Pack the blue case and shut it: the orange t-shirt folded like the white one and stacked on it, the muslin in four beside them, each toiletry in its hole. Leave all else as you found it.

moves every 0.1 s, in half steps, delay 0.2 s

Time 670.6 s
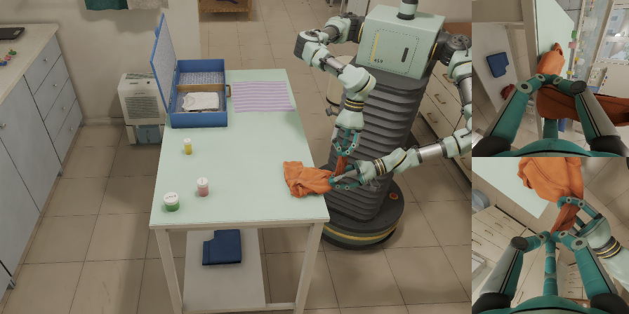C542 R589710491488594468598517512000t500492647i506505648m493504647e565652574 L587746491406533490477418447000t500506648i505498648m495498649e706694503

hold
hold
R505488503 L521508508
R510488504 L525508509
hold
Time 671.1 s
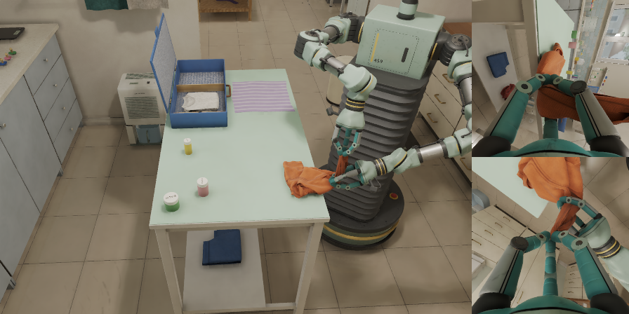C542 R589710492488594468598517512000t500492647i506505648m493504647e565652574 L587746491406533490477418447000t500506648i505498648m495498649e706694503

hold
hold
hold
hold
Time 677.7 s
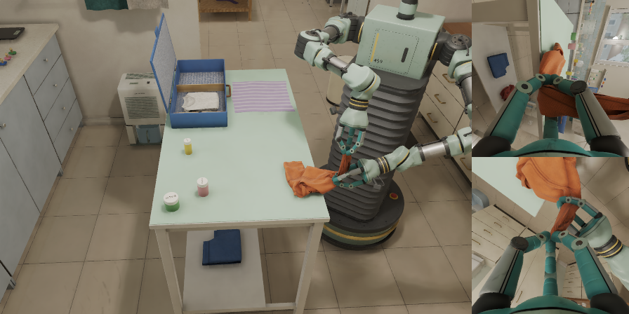C542 R592710493488594468598517511000t500493647i506506648m494504647e565651573 L590745493407533486479418447000t500506648i505498648m494499649e708692503

L522512509501500498500
hold
hold
hold
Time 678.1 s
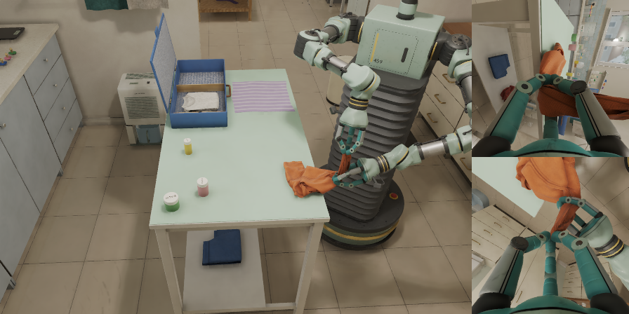C542 R592710493488594468598517511000t500493647i506506648m494504647e565651574 L591745493407533485479418447000t500506648i505498648m494499649e707690502

R506486506 L523510512502498497500
R508488510 L525510516502496497500
R509488512 L526510519501494498500
R508488514 L526512519501494498500
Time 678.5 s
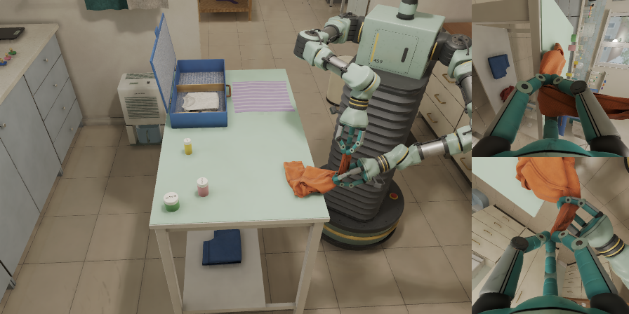C542 R592710494488594468598517512000t500493647i506506648m494504647e565651574 L591745493407533484480418446000t500506648i505498648m494499649e707690502

hold
L524512515502498497500
L523512512
hold
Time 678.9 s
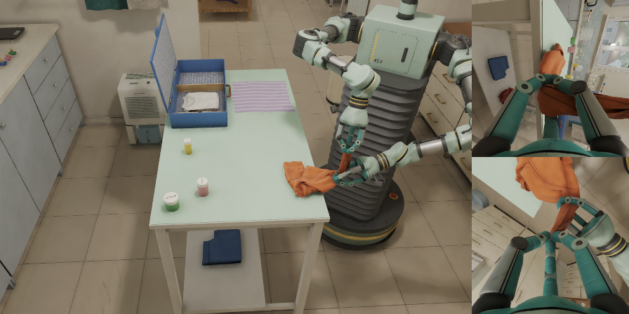C542 R593710495488594468598517511000t500493647i506506648m494504647e564651574 L591745495408533481482418446000t500506648i505498648m494499649e707689502

hold
hold
R506488506 L524512515501498498500
R508488510 L524512518501496498500
R509486512 L525512520502494497500
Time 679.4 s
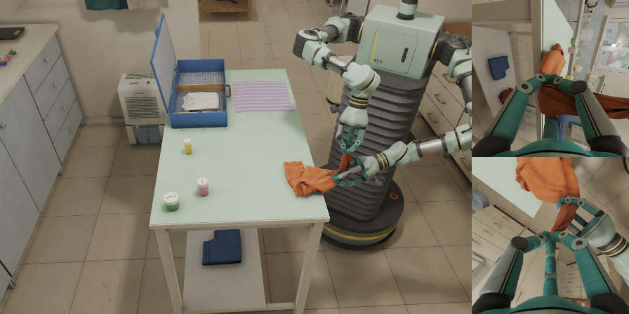C542 R593710495488594468598517512000t500493647i506506648m494504647e564651574 L591745495408533480482418446000t500506648i505498648m494499649e707689502

R508486514 L525512520502494497500
L526512519
hold
hold
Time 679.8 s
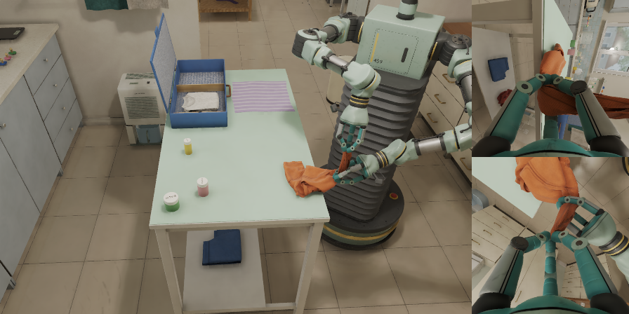C542 R594710497488594468598517512000t500493647i506506648m494504647e563651575 L592745496409533477484418445000t500506648i505498648m494499649e706689502

hold
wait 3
R506486506 L524512515502498497500
R508486510 L523512519502496497500
R509486512 L526512523502494497500e499506502
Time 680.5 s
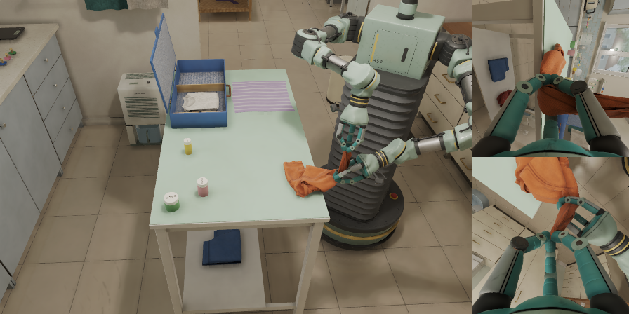C542 R593710497488594468598517512000t500493647i506506648m494504647e563650575 L592745496409533476485418445000t500506648i505498648m494499649e706689502

R508486514 L526514523501494498500e499506502
Le502504501
L525514516502498497500
hold
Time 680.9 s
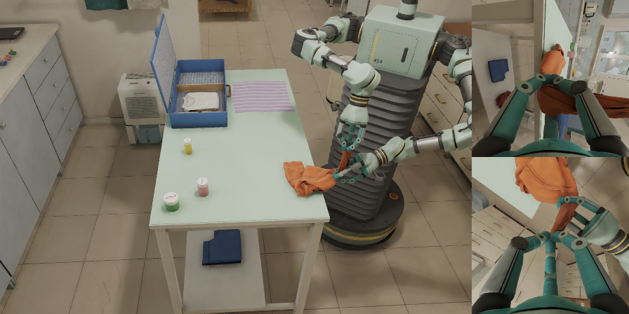C542 R594710498488594468598517512000t500493647i506506648m494504647e563650576 L592745497410533473487418444000t500506648i505498648m494499649e705688502

hold
hold
hold
R510486504 L528514515
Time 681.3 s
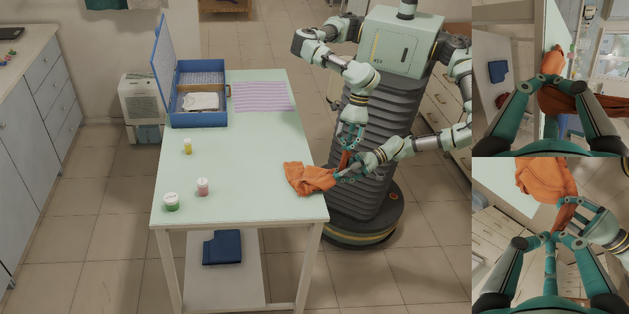C542 R594710498488594468598517512000t500493647i506506648m494504647e562650576 L592745498410533471488418444000t500506648i505499648m494499649e704688502

R513486506 L532514517
hold
hold
L528514512
hold
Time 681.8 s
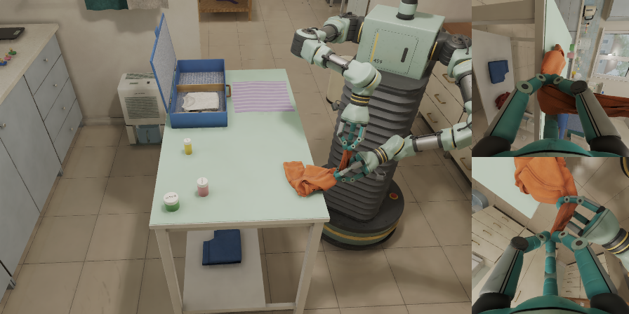C542 R595710499488594468598517512000t500493647i506506648m494504647e563650576 L593745498410533471488418444000t500507648i505499648m494499649e705688502

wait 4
R510486504 L531514515
R511488505 L533514516
L533516516
L531516515
hold
